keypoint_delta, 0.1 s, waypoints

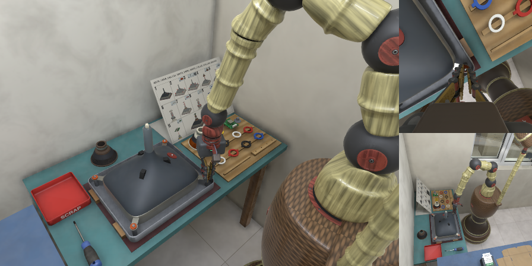R 69 766 692, 0 100 0, 98 0 21, 7. Base. Camera 834, 3 63 77, 100 -5 0

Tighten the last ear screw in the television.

R496502501509499516490499483 B501500500
